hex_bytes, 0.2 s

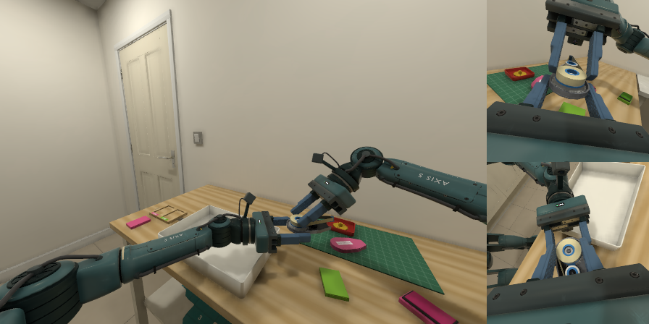R 145 219 384, -73 68 -1, -3 -2 100, 41. L 148 256 384, 100 0 4, 4 2 -100, 59. Base. Camera 389, 0 19 98, 100 0 0

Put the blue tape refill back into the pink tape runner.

7E07F68137FE848804A4D8008008008008008008E0800800800
